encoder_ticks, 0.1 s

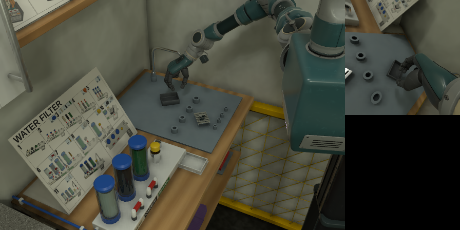R joints 56 87 -97 77 146 -25 -69, 428 -536 80, 0 1 -100, 95 30 0, 25, tips 15 27 124, 24 67 125, 6 66 125, -10 40 66, -21 39 60. Torso joints 852. Base. Camera 282 708 962, 10 -76 -64, -99 -12 -2
2690,3032,950,2919,3706,1763,1261,25,15,27,124,24,67,125,6,66,125,-10,40,66,-21,39,60,852,0,0,2048

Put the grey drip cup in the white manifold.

2664,3017,954,2897,3767,1772,1192,25,15,26,124,24,67,125,6,67,125,-10,40,66,-21,39,60,852,0,0,2048
